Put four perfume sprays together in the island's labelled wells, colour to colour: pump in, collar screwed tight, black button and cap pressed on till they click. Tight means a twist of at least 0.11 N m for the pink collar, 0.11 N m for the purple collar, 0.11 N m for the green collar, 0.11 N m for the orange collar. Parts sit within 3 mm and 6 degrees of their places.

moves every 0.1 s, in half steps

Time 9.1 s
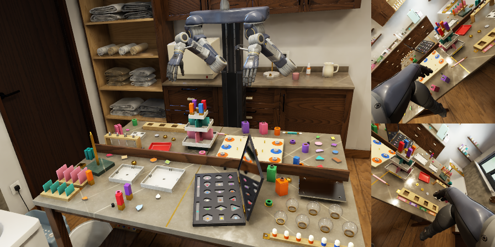C524 R477614687500600500456500410096t515488623i521606624m504606625r487607622l472604602e541610731 L576620654500600500544500590096t515512623i521394624m504394625r487393622l472396602e644618701

R499500503 L499498503
hold
L502496499
R499498504 L508492493497502499500e517482494
L512488485497506499500e531466492
L519484481497506499500e540454493
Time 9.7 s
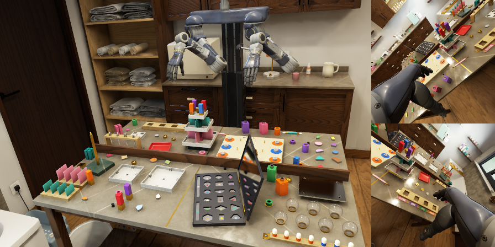C524 R477614687500600500456500410096t515488623i521606624m504606625r487607622l472604602e541610731 L578619652500600499546500589096t515512623i521394624m504394625r487393622l472396602e648614700

L524478477497506499500e544446493
L530474475497506499500e549434496
L533470474499504498500e552424499
L538466474499502498500e553416505
L540460476e548414511
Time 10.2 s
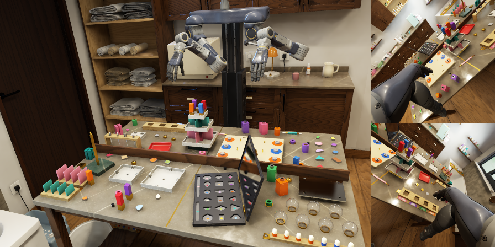C524 R477614687500600500456500410096t515488623i521606624m504606625r487607622l472604602e541610731 L588611643502600498550500587096t515512623i521394624m504394625r487393622l472396602e661595700

L541458478499500503500e545410521
L540456480499496504500e538408525
L536456481499494503500e532412525
L533458485499494503500e524424526
L528460488497496503500e515432526
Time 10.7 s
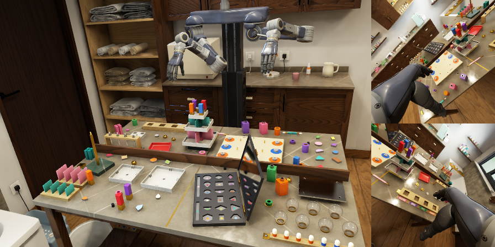C524 R477614687500600500456500410096t515488623i521606624m504606625r487607622l472604602e541611731 L598599638500600497546503589096t515512623i521394624m504394625r487393622l472396602e671571706

L522466490497496503500e512446521
L517474494499496503500e506458517
L509484497499496503500e504476511
L504492501
hold
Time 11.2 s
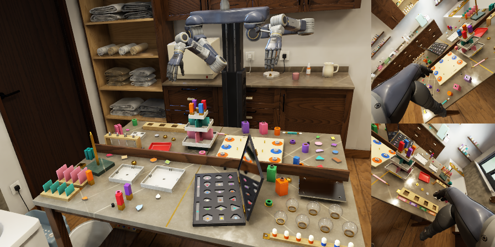C524 R477614687500600500456500410096t515488623i521606624m504606625r487607622l472604602e541610731 L601595636498600496544504590096t515512623i521394624m504394625r487393622l472396602e673561711

L499498503
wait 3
L498498505
L498496507
hold
hold
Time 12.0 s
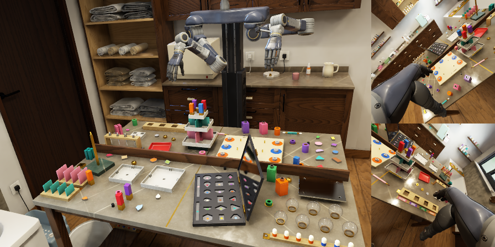C524 R477614687500600500456500410096t515488623i521606624m504606625r487607622l472604602e541610731 L601594636498600496544504590096t515512623i521394624m504394625r487393622l472396602e673561711

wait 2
R496496501498502501500
R489490499496502499500
R484484497492504501500e485500493
R480478496490506501500e478504493
R473472496488508502500e475504488
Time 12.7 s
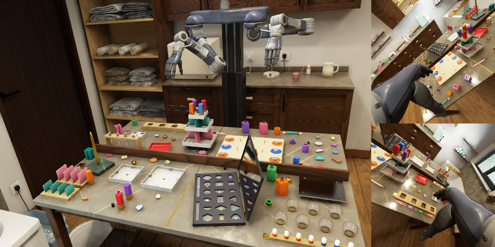C524 R474611686499600495453495412096t515488623i521606624m504606625r487607622l472604602e539610730 L601594636498600496544504590096t515512623i521394624m504394625r487393622l472396602e673561711

R467466496486508503500e471502484
R463460496482510504500e465502484
R458454495480510505500e460502482
R455448498480512505500e454502482
R454442501479512505500e447502482
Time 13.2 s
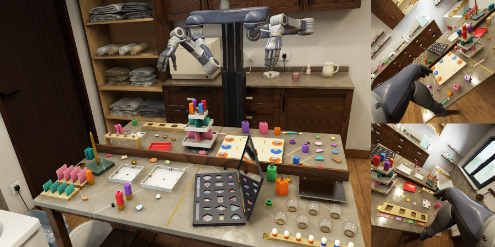C524 R465601683495598482446482418096t515488623i521606624m504606625r487607622l472604602e528611725 L601594636498600496544504590096t515512623i521394624m504394625r487393622l472396602e673561711

R451440504477512508500e442504486
R448436507475512508500e437506488
R449432511474512509500e432504492
R450430515476512510500e427504496
R451430519477510512500e422504501
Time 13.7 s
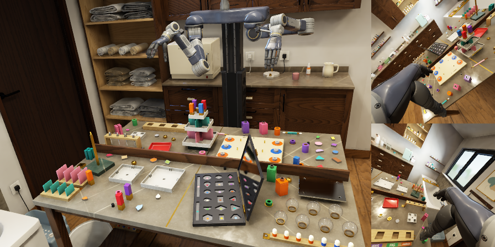C524 R451583683485591462440460431096t515488623i521606624m504606625r487607622l472604602e510611722 L601594636498600496544504590096t515512623i521394624m504394625r487393622l472396602e673561711

R455432522477508512500e420504506
R458436525479508513500e418504513
R463438527482508515500e416504520
R467442528484506514500e414504527
R472450531486504513500e415504535
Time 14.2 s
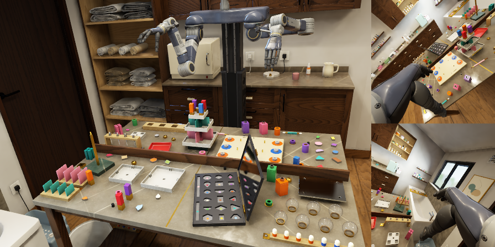C524 R438563689469578447442440446096t515488623i521606624m504606625r487607622l472604602e487612726 L601594636498600496544504590096t515512623i521394624m504394625r487393622l472396602e673561711

R477458531489502512500e417502543
R481466530493502511500e420502551
R484476529497502510500e423502558
R488484525499500509500e427502565
R491488522501496510500e431498570
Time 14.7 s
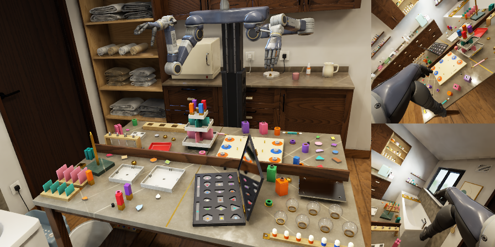C524 R433554696460572443447431450096t515488623i521606624m504606625r487607622l472604602e465612740 L601594636498600496544504590096t515512623i521394624m504394625r487393622l472396602e673561711

R497490516503494509500e434492573
R504490507506490511500e437482575
R510490499511484513500e437472576
R516492492514480516500e439462580
R519500487518478517500e442452585
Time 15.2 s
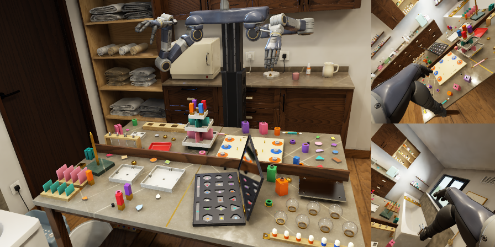C524 R434552697458572445460430440096t515488623i521606624m504606625r487607622l472604602e447606761 L601594636498600496544504590096t515512623i521394624m504394625r487393622l472396602e673561711

R521512487524476513500e448444588
R518528490528478507500e455438590
R510542499528480503500e467436594
R503554508530484496500e475436595
R495562516530490490500e486436589
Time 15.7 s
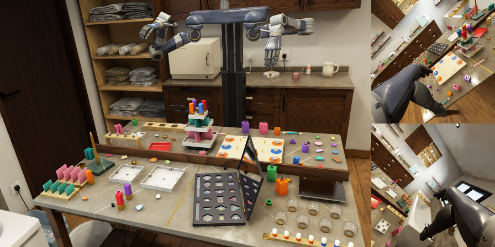C524 R439562695463583458480448417096t515488623i521606624m504606625r487607622l472604602e436589786 L601594636498600496544504590096t515512623i521394624m504394625r487393622l472396602e673561711

R490566527529496486500e496438586
R486566534526500483500e504442581
R483564542524504479500e511442575
R480560547522506478500e516450571
R481556549520508478500e519452561
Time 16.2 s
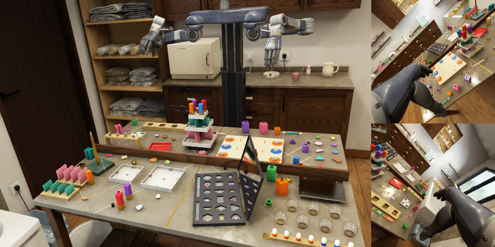C524 R435581705478596480472474407096t515488623i521606624m504606625r487607622l472604602e438573808 L601594636498600496544504590096t515512623i521394624m504394625r487393622l472396602e673561711

R482550546516510480500e520456552
R485542543512512481500e520462546
R488534540511512483500e517470537
R490528537508512487500e517472526
R491522530507510489500e514478523 L501500502
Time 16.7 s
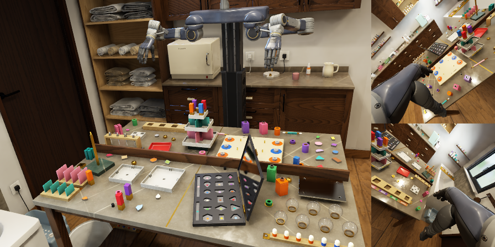C524 R431592716493600494459491409096t515488623i521606624m504606625r487607622l472604602e443563820 L601594636498600496544504590096t515512623i521394624m504394625r487393622l472396602e673561711

R495516523505506490500e510486518
R496508514502504495500e505492509
R498502507e503492501
R501500504500500500500
hold
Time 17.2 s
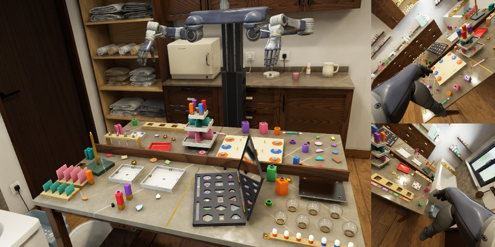C524 R430595720498600496456496410096t515488623i521606624m504606625r487607622l472604602e445561822 L601595636498600496544504590096t515512623i521394624m504394625r487393622l472396602e673562711

hold
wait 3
R503498503
hold
hold
hold
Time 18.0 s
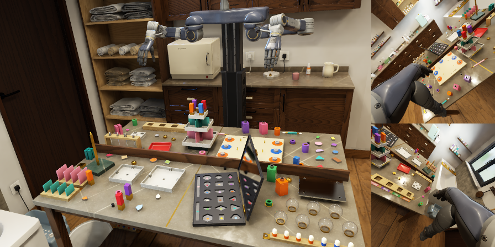C524 R431595720498600496456496410096t515488623i521606624m504606625r487607622l472604602e445561823 L601594636498600496544504590096t515512623i521394624m504394625r487393622l472396602e673562711

B502501501
B507504502
B514509505
B521514507
B527518510
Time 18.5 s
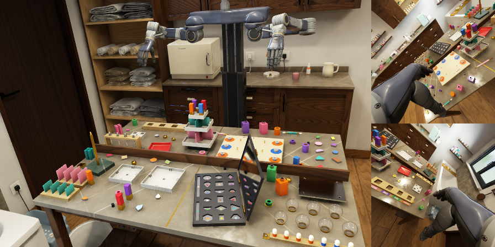C524 R432595711498600496457495410096t515488623i521606624m504606625r487607622l472604602e445561814 L604594630498600496542505590096t515512623i521394624m504394625r487393622l472396602e674562706

B533522512
B539526514
B544529515
B547532517
B551534519
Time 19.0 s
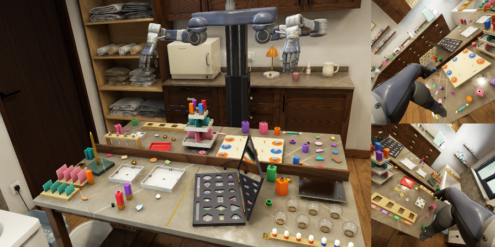C524 R440595675498600496463496407096t515488623i521606624m504606625r487607622l472604602e447561782 L616594604498600496537505593096t515512623i521394624m504394625r487393622l472396602e682562686

B554536520
B556537520
B557539521
B558539521
B558539521
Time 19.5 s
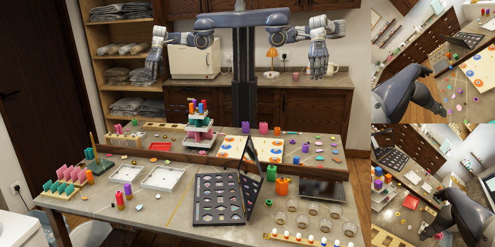C524 R455595628499600496470496405096t515488623i521606624m504606625r487607622l472604602e452561736 L635594571499600496530504595096t515512623i521394624m504394625r487393622l472396602e694562659

B557538520
B555537520
B553535519
B549532518
B545530516
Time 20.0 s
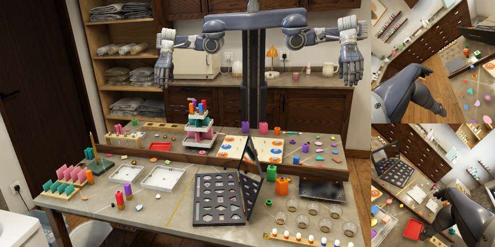C524 R471595585499600496477496403096t515488623i521606624m504606625r487607622l472604602e461561693 L656595542499600496523504597096t515512623i521394624m504394625r487393622l472396602e707562634

B540527515
B535523513
B529519510
B523515508
B516511506
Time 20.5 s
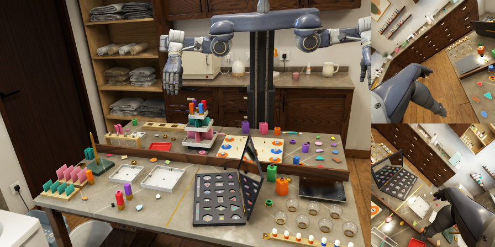C524 R482595562499600496482496402096t515488623i521606624m504606625r487607622l472604602e468561667 L668595527499600496518504598096t515512623i521394624m504394625r487393622l472396602e717562619

B509506504
hold
hold
hold
hold
